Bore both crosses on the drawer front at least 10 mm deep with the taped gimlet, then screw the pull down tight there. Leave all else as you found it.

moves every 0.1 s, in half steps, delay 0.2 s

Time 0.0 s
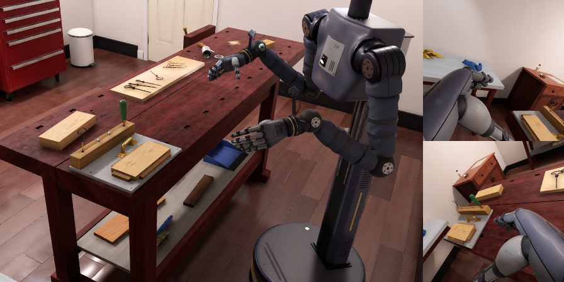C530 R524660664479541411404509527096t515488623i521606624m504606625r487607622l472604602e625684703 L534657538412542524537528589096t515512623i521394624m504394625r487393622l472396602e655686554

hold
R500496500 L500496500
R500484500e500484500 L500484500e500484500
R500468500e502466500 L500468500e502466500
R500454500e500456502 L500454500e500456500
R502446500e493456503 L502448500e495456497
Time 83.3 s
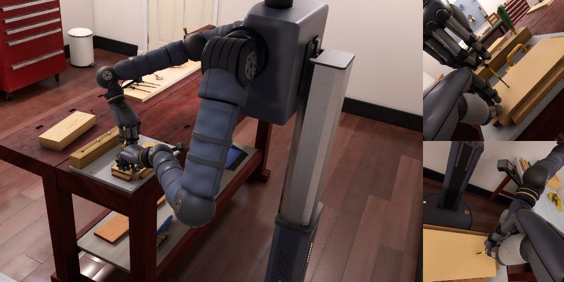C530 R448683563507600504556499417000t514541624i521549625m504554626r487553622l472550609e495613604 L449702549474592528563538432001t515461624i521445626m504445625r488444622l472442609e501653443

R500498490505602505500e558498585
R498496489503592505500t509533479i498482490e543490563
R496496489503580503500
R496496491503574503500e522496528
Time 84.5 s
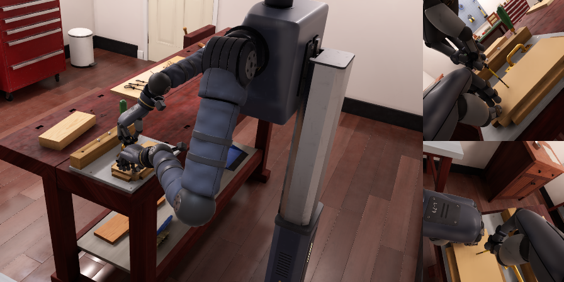C530 R447684558506600501402506479000t511547621i521544623m507555626r488552622l472549609e516623629 L449702549474592528563538432001t515461624i521445626m504445625r488444622l472442609e501653443

R486496507507614504500e467534404 Lt501517503
R490494508508592502500t505519490i499490495m498492496r500497499
R495494505t500502500i500499500m500499500r500499500
R499492504502506500500t500499500i500501500m501501500r500501500l500502500 Lt500518503
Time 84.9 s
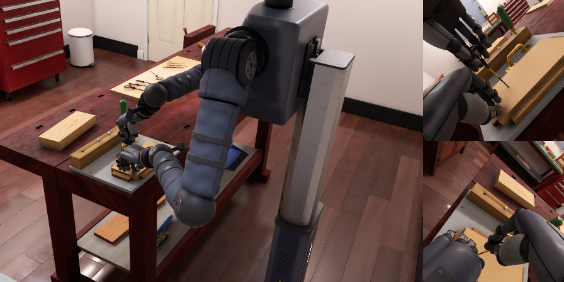C530 R444684558504600500418503557000t511547621i520544623m507555626r488551622l472549609e513634611 L449702548474592528563538432000t515460624i521445626m504445625r488444622l472442609e501653443

R501488504500490500500t501498500i501503500m501503500r500502499l500503500 Lt499518503
R501480502500480498500t502498499i500503499m501504499r500504500l500504500
R502468499500468498500t503495500i501513501m500507500r500508500l500511500
R501456496499458498500t504483501i501523500m499514500r501518500l500520500 Lt499517503
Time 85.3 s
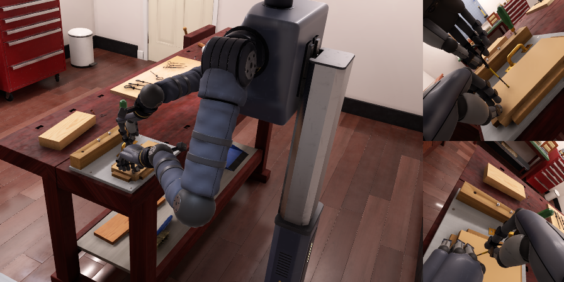C530 R444682559504600501421502562000t509541623i521546624m507557626r487555622l472551609e511635607 L449701548474592528563538432001t515461624i521445626m504445625r488444622l472442609e501653443

R502452499499456498500t505475501i501529498m498515500r501519498l500521500
R504462499496442499500t503491501i500510500m497503500r500504499l500507500e505464557 Lt499518502
R507482497494416499500t501499501i499501501m498500500r500498499l500502500e520458574
R510496500494396499500e528454581
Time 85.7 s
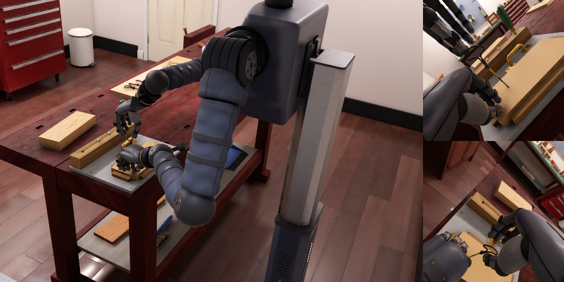C530 R445673558504600502406503535035t515522624i522573624m506571626r488574622l472572610e511630614 L449702549474592528563538432001t515461624i521445626m504445625r488444622l472442609e501653443

R512502503494388499500m499500500r500499500e524448573
R511502505494394499500e509434560
R507502506496408499500e497438540 Lt500517504
R504500507496418501500
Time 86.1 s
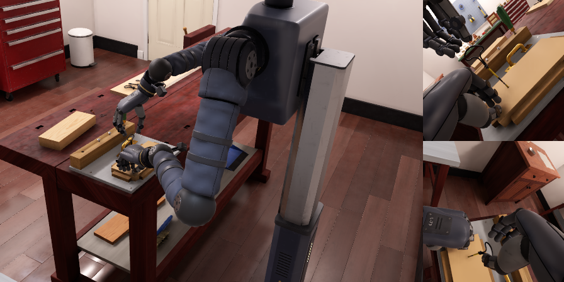C530 R447672558504600502408504460029t515525625i521569625m504569626r488570621l472571610e516620630 L449702549474592528563538432001t514461623i521445626m504445625r488444622l472442609e501653443

R503502507496422499500 Lt500516504
R500502508496424499500
R501502506496424499500
R503502507496416499500 Lt500517503
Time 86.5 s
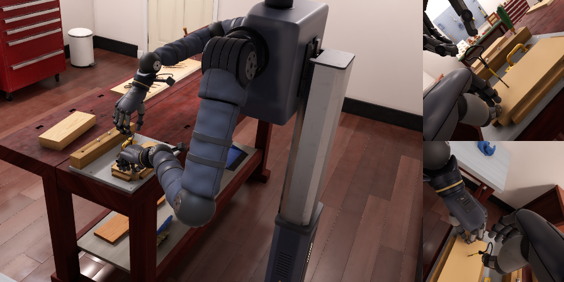C530 R448671560502600502448503415029t515525625i521569625m504569626r487569622l472571610e514610635 L449702549474592528563538432001t515461624i521445626m504445625r488444622l472442609e501653443

R500502508496404501500
R498500510498396501500
R496500509498392501500
R492500508500388502500e433476406
